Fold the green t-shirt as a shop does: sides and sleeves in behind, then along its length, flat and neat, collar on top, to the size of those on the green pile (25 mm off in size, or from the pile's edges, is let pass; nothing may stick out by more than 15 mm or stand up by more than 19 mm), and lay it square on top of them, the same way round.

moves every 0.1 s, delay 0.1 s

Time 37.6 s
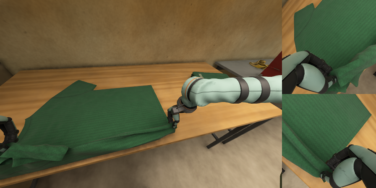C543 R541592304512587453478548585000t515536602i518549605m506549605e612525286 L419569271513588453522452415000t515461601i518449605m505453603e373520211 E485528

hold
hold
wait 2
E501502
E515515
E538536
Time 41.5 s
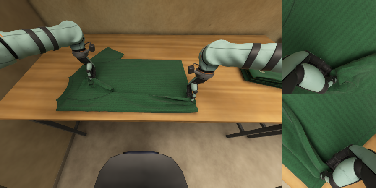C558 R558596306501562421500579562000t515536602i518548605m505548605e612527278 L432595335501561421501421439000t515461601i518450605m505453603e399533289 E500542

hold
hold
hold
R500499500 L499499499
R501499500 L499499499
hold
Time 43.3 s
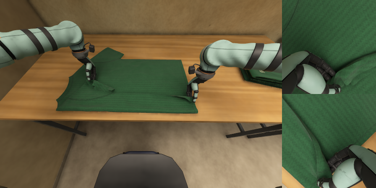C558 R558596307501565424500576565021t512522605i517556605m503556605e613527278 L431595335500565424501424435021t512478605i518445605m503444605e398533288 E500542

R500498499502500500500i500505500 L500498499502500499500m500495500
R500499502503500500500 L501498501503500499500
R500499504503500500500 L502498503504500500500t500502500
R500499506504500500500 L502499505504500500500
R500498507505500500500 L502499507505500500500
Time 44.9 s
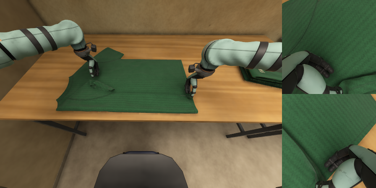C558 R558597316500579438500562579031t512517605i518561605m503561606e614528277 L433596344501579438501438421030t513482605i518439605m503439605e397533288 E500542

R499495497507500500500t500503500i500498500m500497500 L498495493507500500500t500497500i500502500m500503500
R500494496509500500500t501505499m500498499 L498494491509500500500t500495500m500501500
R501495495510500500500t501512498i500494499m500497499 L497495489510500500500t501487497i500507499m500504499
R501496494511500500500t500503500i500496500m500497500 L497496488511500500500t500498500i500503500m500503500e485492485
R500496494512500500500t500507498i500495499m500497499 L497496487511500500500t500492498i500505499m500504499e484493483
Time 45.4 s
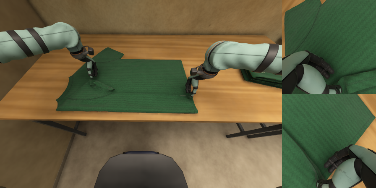C558 R558595315500586449500551586023t513522604i518558605m503558605e617526273 L432595341500586449501449414023t513477604i518442605m503441605e391531282 E500542

R501496493513500500500t500498501i500500501m500499501 L497496484512500500500t499503501i500500501m500501500
R501497492513500500500t500501501i500497501m500496501 L497497483513500500500t500499500i500501500m500501500
R500498491513500500500m500496501 L497497482513500500500t501487496i499509498m500505499
R501499491513500500500t501508498i500494498m500497499 L498499480513500499500t500499500i500504500m500504500
R501500489513500500500t502520493i500487495m500493497 L499501478513500499500t500499500i500501500m500501500
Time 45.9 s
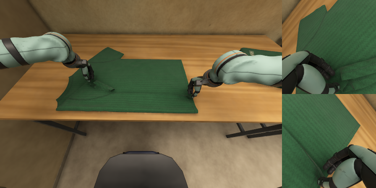C558 R559594312500596471499529596016t513526605i517554606m503554606e622526265 L431594333500596471501471404013t513472603i518447605m503445605e381528270 E500542

R501501489512500500500t499500500i500499500m500499500 L499502478511500500500t501493498i500505498m500503499
R501501492t499495502 L499501486506500500500t500502501i500499500m500500501
R500500497502500500500e504511499 L500500495502500500500t501493498i500506498m500503499
Re503515501 Lt499507502i500496502m500500501
Re503516500 Lt499506502e501501503
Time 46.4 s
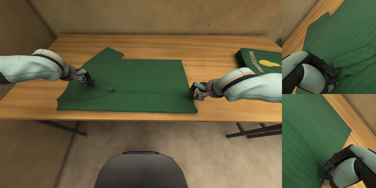C558 R559596309500599487499513599009t513529604i518551605m503551605e625528261 L431595326500599487501487401004t514467603i518452604m503448605e376528262 E500542

Re503516499 L500499498500500500500t499506502i500496502m500500501
R500501496504500500500e504515497 L499502492504500500500e500501500
R499504494508499499500e506529494 L499505488508500500500e495502491
R498507494508498499500e506557492 L500508489509500500500
R498511497507499500500e501585488 L500512493507500500500
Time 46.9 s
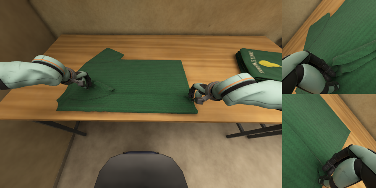C557 R559597309500600493499507600011t513528605i518551605m503551605e627539258 L430597324500600493501493400010t513472604i518449605m503449605e374528259 E500542

R502509500505501501500e494584483 L501510498504500500500
R504505502503502500500e493551489 L502505503
R502501503e495519499 L503500507501500500500
R500499505 L503499511
R499499507 L504499513
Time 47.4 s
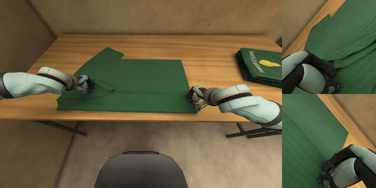C558 R559601309500600500499500600011t513528605i517551605m503551605e626568253 L431601324500600500501500400010t513472604i518449605m503449605e374531260 E500542

R499499507 L505498515
R500499507 L505498516
R500499508 L505498516
R500499508 L505498516
R500499509 L506499517
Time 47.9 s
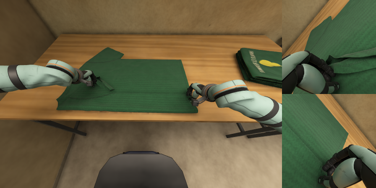C558 R559601314500600500499500600011t513528605i517551605m503551605e625569255 L434601333500600500501500400010t513472604i518449605m503449605e377533266 E500542

R500498509 L506499518
R500498509 L505498518
R500499509 L505498518
R500499509 L506499517
R500498508 L506498517
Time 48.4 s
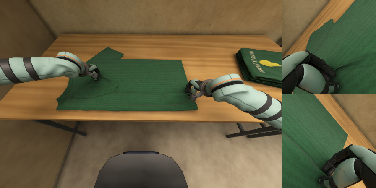C558 R559601319500600500499500600011t513528605i517551605m503551605e623571258 L436601343500600500501500400010t513472604i518449605m503449605e382535273 E500542

R500499508 L505498516
R500499507 L505499515
R500498506 L504499513
R500498506 L504498511e509500509
R500499505 L504498510
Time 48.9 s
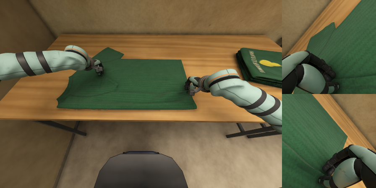C558 R559601324500600500499500600011t513528605i517551605m503551605e621572260 L439601352500600500501500400010t513472604i518449605m503449605e387537279 E500542

R500499504 L502498508
hold
hold
hold
hold
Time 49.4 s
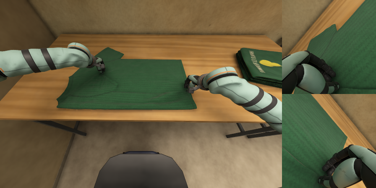C558 R559601326500600500499500600011t513528605i517551605m503551605e621572261 L440601356500600500501500400010t513472604i518449605m503449605e389536281 E500542

hold
R500488501t500499500i500501500m500501500 L500490502t500502500i500499500m500498500
R500478503t500498500i500502500m500502500 L500481506t500503500i500497500m500497500
R500477507t500496500i500504500m500504500 L500478509500501500500t500504500i500496500m500496500
R500479511500499500500t500498500i500502500m500502500 L500479511500503500500i500498500
R501483516500498500500t500494500i500506500m500506500 L500482514500506500500t500504500i500496500m500496500
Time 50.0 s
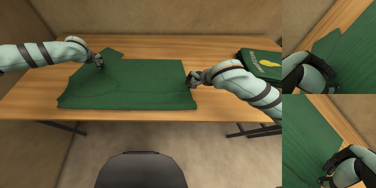C558 R559594328500600500499500600015t512526605i518553605m503553605e621568264 L440595359500600500501500400015t513474604i518447605m503447605e390534282 E500542

R503486521500497500500t500498500i500502500m500502500 L501485517500509500500i500498500m500498500
R504488527500497500500t500493500i500507500m500506500 L501488519500511500500t500505500i500495500m500495500
R505490531501497500500t500498500i500501500m500501500e486506516 L501489521501511499500t500502500i500498500m500498500
R506493533501497500500t500493500i500506500m500506500 L500492522501511499500t500505500i500495500m500495500
R506494535t500498500i500501500m500501500 L500494521501510500500t500502500i500498500m500498500
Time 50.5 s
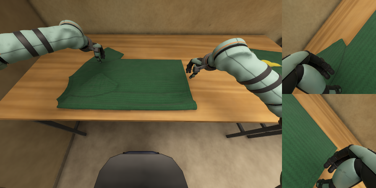C558 R561588341500600500494500600027t512520605i518559605m503559605e616567271 L440588369500600500484500401025t512479604i518442605m503442605e394534285 E500542

R506496533501498500500t500493500i500506500m500506500 L501496519500508500500t500505500i500495500m500495500
R505497528501498500500i500506500m500506500 L501497516500507500500
R503498516i500505500m500505500 L500498508
hold
hold
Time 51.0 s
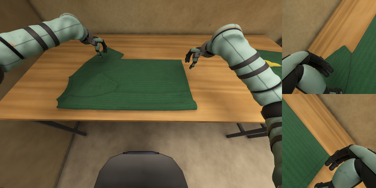C558 R563586357500600499490501600040t512513605i518566605m503566606e609567278 L441587378501600499470499405035t512484604i518437605m503437605e400537290 E500542

hold
B501500499
B509504495
B522511487
L499501502500500500500 B534517479
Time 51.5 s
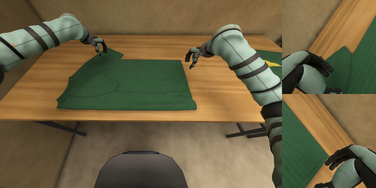C557 R563586357500600501491499600041t512513605i518566605m503567606e609568280 L440586379500600500470500405036t512485604i518436605m503436605e399538291 E500542

L497504504 B540519475
B539518476
B530514482
B515508491
hold
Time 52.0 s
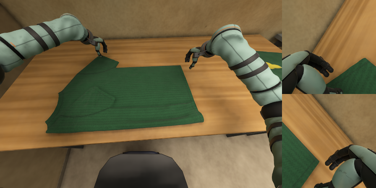C558 R564587356500600499491501600041t512513605i518566605m503567606e610567276 L441588377501600499470499405036t512485604i518436605m503436605e401537287 E500542

hold
hold
hold
hold
hold
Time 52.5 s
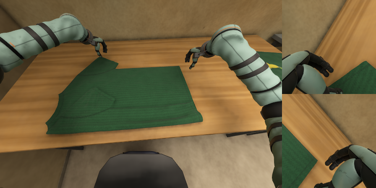C558 R563586357500600500491500600041t512513605i518566605m503567606e609568279 L440586378500600500470500405036t512485604i518436605m503436605e400538291 E500542

hold
hold
hold
R497500502 L496500502500501500500
R494502505 L492501504500502500500
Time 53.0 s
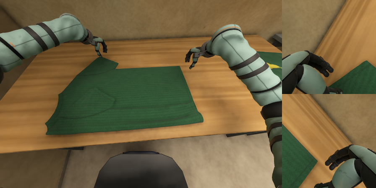C558 R563586357500600500491500600041t512513605i518566605m503567606e609568279 L440586378500600500470500405036t512485604i518436605m503436605e400537290 E500542

R492503506 L489503505500502500500
R492504506 L488503506500502500500
R492505507 L488504507500503500500
R492506507 L488506506500504500500
R493508507 L488507506501504500500
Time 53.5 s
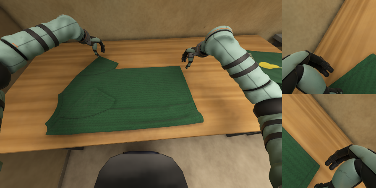C558 R560589360500600500490500600041t512513605i518566605m503567606e605569281 L435589382500600500466500406036t512485604i518436605m503436605e401541291 E500542

R493509506 L489508506501503500500
R494509505 L490509506500503500500
R495510504 L491510505500503501500
R497511503500500500500 L493511504
R497511502 L494511503501501500500
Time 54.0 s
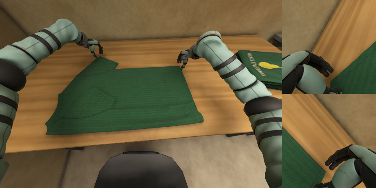C558 R556595364500600500491500600041t512513605i518566605m503567606e601572283 L429594386500600500460500409036t512485604i518436605m503436605e405546293 E500542

R498510501 L496511502
R499510500 L498511500
R500509499 L500509499
R500506499 L500507498
R500502499
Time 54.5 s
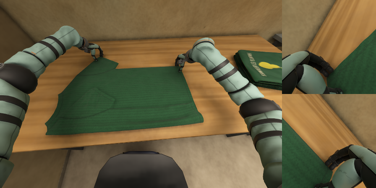C558 R555602365500600500490500600041t512513605i518566605m503567606e600575283 L427601388500600500459500409036t512485604i518436605m503436605e408550294 E500542

Rt501499500 L500501498
R500500499 L500501498
hold
hold
R500500498t501501500i500498500m500498500 L500501497t501498500i500502500m500502500
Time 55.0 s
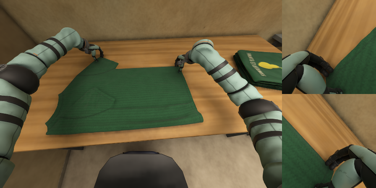C558 R555602366500600500490500600041t512513604i518566605m503567605e600575283 L427602388500600501459501409036t512485604i518436605m503436605e408551295 E500542

R500500497t501508499i500495499m500497499 L499501496t501492499i500505499
R500500496t502522495i500486497m500492498 L499501496t502479495i500513497m500506498
R500500496t503535488i499477494m501488497 L499500496t503468489i499521494m501511497
R500500497t504537483i499475492m501486496 L499500496t504465483i499524491m501513496
R500498497t503525488m500488497 L499499495t503474486i499519492m500512497
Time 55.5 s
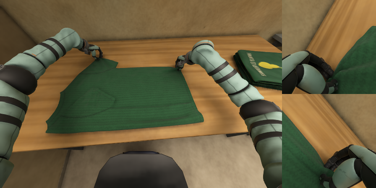C558 R555603364500600500490500600005t514537599i517550602m504557603e600576282 L426602387500600501459501409005t514465600i517449603m504444603e407551294 E500542

R501498496t502513494i500487496m500492499 L499498495t503481491i500517494m500507499
R501498496t501509497i501489497m500496500 L499498495t503484493i502517494
R500498496t501507498i501490497m500497500 L499499496t503485493m500505499
R500499496t500506499i500491498m500497500 L499499496t502487494i501516494m500505499
Rt500504499i499492498 L499499496t500488495i499515495
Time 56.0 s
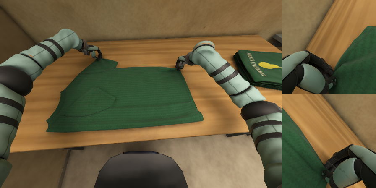C558 R555603363500600500490500600000t515539600i518550604m504551603e601576281 L426603386500600500459500409000t515462600i519449604m504450603e405551293 E500542

R500499497t500506498i499490497m500496499 L499499496t501486494i498516494m500505499
R500499496t500510496i500488496m500495499 L499499496t501485493i498517494m500506499
R501499496t501513494i500486494m500494498 L499499496t501481490i498520492m500508498
R501499496t503523487i499479490m500490496 L499500496t502478487i499523490m501509497
Rt503525484i498477488m501489495 L499500496t503474484i498524487m501510495
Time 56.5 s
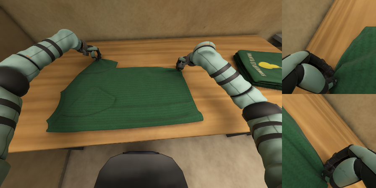C558 R556602361500600500490500600000t515539601i518550604m503549604e602576281 L425602384500600501459501409000t515463601i519450605m503452604e403551292 E500542

R500500497t503526483i498476488m501489495 L499500495t503471482i497526486m501511495
R500500496i498475487m501490495 L499500496t503471481i499527486
Rt503526483 Lt503471480i498527485
Rm500490495 Lt503470480i498528485m499512494
Ri498474486
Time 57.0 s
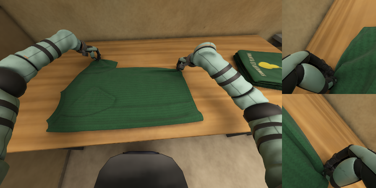C558 R556602360500600500491500600000t515541600i518549605m504546603e603576280 L425602384500600501459501409000t515462601i518450606m505453604e401550291 E500542

hold
Rt504526482m501490495 Lt504470480i498529485
Lm503509495
Ri498473485 Li498530484
Lt504469479m503509495
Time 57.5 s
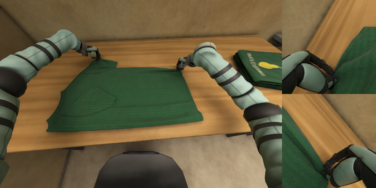C558 R556602360500600500491500600000t514542600i518549605m502543602e603576280 L425602384500600501459501409000t515462602i518449606m501456603e401550291 E500542

Rt504526482 Lm502510495
hold
Ri498472485m503491496
Lt503468479
Li498531484
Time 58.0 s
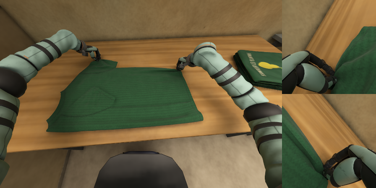C558 R556602360500600500491500600000t515542600i518549606m504544603e603576280 L425602384500600501459501409000t515462602i518449606m501457603e401550291 E500542

Rm499490494 Li498531483
Rt502527481 Lt504468478
Li498532483m503510495
hold
Ri497471484
Lt504467477i498532482m503510494
hold
L500501498
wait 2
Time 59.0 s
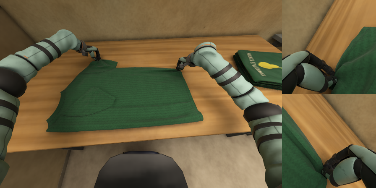C558 R556602360500600500491500600000t517542600i519550606m506544604e603576280 L425602384500600501459501409000t515462603i518450607m502457604e401550291 E500542

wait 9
R499498499501500500500 L500494497501499500500
R499496499502500500500 L500486494502498499500
R500494498503500500500 L500479492503498499500e488487492
R500491496504500500500 L500475491503497498500e489485493
R500490495504500501500 L500473489504496498500
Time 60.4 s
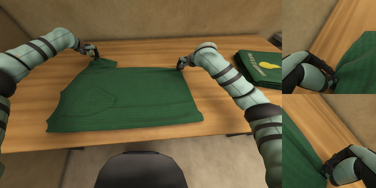C558 R556601360500600503491497600000t517542600i519550606m506544604e604576279 L425597381501600503461503408000t515462603i518450607m503458603e397547287 E500542

R501491496504500501500 L501473487504495498500
R501491496505500500500 L501472485504494498500
R500491495505500500500 L502471483505493498500
R500491494505500501500 L502471481505492499500
R501491493505500501500 L502472478504492499500
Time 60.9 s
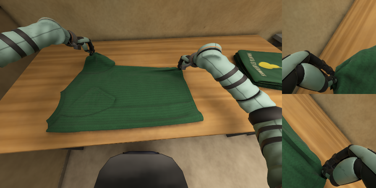C558 R556597358499599511491489599000t517543600i519550606m506544603e607576277 L425583375504599512471513405000t515461602i518449607m503460603e387537280 E500542

R501492493505500500500 L502473476505492498500
R501493493506500500500i497470483m498490494 L502475475505492498500
R501493492506500501500 L503477472505492499500
R501493492505500501500 L503479471504492499500
R501494492505500500500 L503482470504491499500
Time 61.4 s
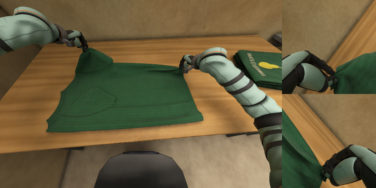C558 R556593355498598522491478597000t517543600i519550606m507544603e610577273 L426569363503597523486523404000t515461602i518450607m503461602e380529268 E500542

R500495492505500500500 L503486470504492499500
R500496492505500500500 L503489471504493500500
R501497492505500500500 L503491472504493500500
R501498492504500501500 L503493474503493500500
R501497493503500501500 L503494475503494500500
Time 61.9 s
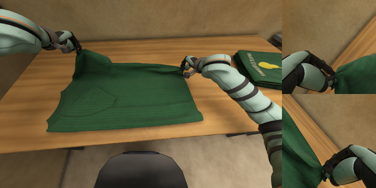C558 R557591352497595531491469595000t517543600i519550606m507544603e613579268 L428562347500595532501532405000t515461602i518449607m503461602e375525258 E500542

R501498493503500500500 L502496478503495500500
R500498494503500500500 L502497482502496500500
R500499496 L501498489
hold
hold
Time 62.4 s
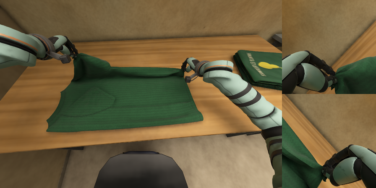C558 R557591349496594535491465593000t517543600i519550606m507544603e614580265 L429560338497593536509536407000t515461602i518449607m503461602e373524254 E500542

hold
hold
hold
R500498499
hold
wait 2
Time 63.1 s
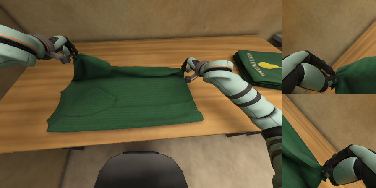C558 R557591349496594535491465593000t518543600i519550606m507543603e614580265 L429561337497593535509536407000t515461602i518449607m503461602e373524254 E500542

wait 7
R501498500 L501498500
R501498501 L501498502 B498500501
R502499503 L501499504 B496500502
R502498503 L502498505 B494500502
R503498504501501500500 L503498506e504499509 B492500503
R503498506 L503498508 B491500503
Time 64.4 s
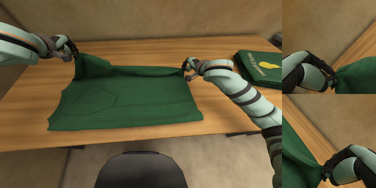C558 R557591351496594535491465593000t518543600i519550606m507543603e614580265 L429561339497593535509535407000t515461602i518449607m503461602e374524255 E500542

R504498508500501500500 L503498511501501500500 B490499504
R504499509 L504499513 B489499504
R505499509500501500500 L505499513500501500500 B487500505
R505498510 L505498514500501500500 B486500505
R505497510501501500500 L504498515 B485499505
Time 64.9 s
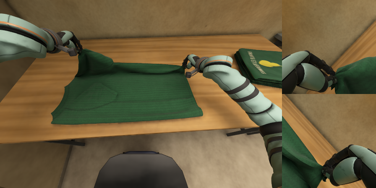C558 R559591356497594535493465593000t518543600i519550606m507543603e613579267 L431561346497593536507536407000t515461602i518449607m503461602e376524260 E500542

R506498511501502500500 L505498516500501500500 B485499506
R507499512 L507498517500502500500 B485500506
R506499513500501500500 L507498518 B484500506
R505498513500501500500 L505499518501501500500 B484499506
R506497511 L506498516501501500500 B484499506
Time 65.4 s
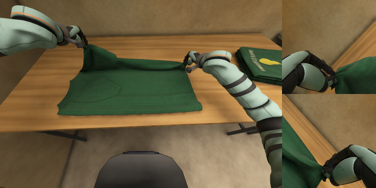C558 R563591363498593536495464593000t518543600i519550606m506543603e611579270 L434561356498594535505535407000t515461602i518449607m503461602e380526268 E500542

R507498511500501500500 L507498516501501500500 B484499506
R507498512500502500500 L506498517 B484500506
R506498512 L505498516500501500500 B485500506
R505498511501501500500 L505498515 B485499505
R505498510 L505498515501501500500 B486499505
